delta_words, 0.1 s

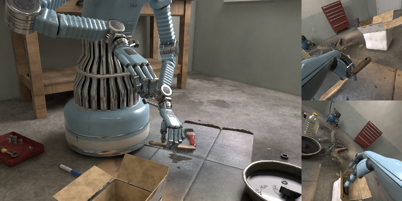R -25 235 820, 0 100 0, 60 0 -80, 62, tips 16 50 128, 25 128 127, 7 128 127, -11 129 122, -28 131 106. L 70 528 994, -27 96 -6, -45 -7 89, 15, tips 16 -73 127, 25 -104 127, 7 -104 127, -11 -104 122, -28 -103 106. Camera 682, 0 31 95, 100 -1 0

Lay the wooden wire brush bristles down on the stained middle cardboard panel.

R right 0 close 1i500501501m500500500r500500500l500500500 L left 8 down 32 away 10 tipaway 5 cw 3 tipright 7 close 14t501486495i499509498m500504499r500504499l500500500
